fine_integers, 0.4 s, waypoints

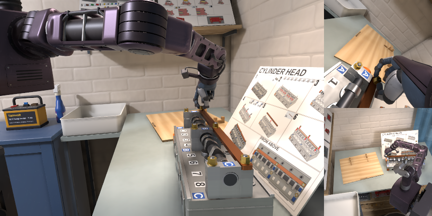R 454 -404 132, 0 0 -100, 76 65 0, 0, tips 6 30 90, 22 48 92, 5 37 59, -8 35 53, -19 34 47. Base. Camera -168 -767 294, 73 65 -21, 65 -76 -5
45434,-40379,13225,13154,28495,-45,5,614,2985,9006,2235,4780,9209,528,3721,5924,-833,3505,5250,-1855,3413,4748,0,0,0

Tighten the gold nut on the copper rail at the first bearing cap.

45446,-40503,13308,13158,28490,-47,0,1270,3374,8849,1780,4238,8966,527,3721,5845,-834,3503,5217,-1817,3416,4657,3,-1,1
